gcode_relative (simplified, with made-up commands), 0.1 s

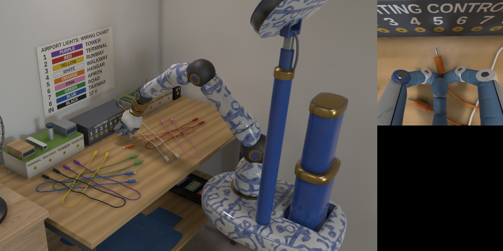R 658 45 21, 45 1 -89, -46 -86 -24, 10, tips 0 -4 130, 11 8 131, 18 -10 96. Base. Camera -497 1293 960, 49 -74 -46, -82 -57 4

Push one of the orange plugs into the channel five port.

G91 G1 X2.9 Y-0.1 Z-0.2 A-0.1 B0.8 C-0.8 S0.0
